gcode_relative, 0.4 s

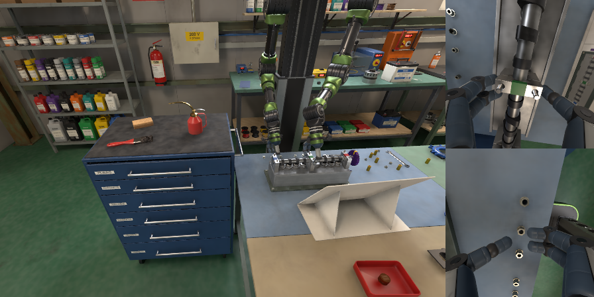R 303 -217 30, 0 0 -100, -98 -17 0, 22, tips 0 -20 129, 12 19 131, -12 19 131. L 515 -86 147, -3 2 -100, 100 8 -3, 61, tips 0 40 142, 12 -42 144, -12 -35 141. Base. Camera 1370 -577 802, -83 4 -56, 6 100 -2

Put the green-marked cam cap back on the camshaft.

T1 G91 G1 X0.0 Y0.0 Z0.0 A0.0 B0.0 C0.0 S21.4
T2 G91 G1 X0.0 Y0.0 Z0.0 A0.0 B0.0 C0.0 S68.2
T2 M100 (thumb) 0.0 9.3 4.6
T2 M100 (index) 0.0 -12.8 4.0
T2 M100 (middle) 0.0 -4.2 6.2
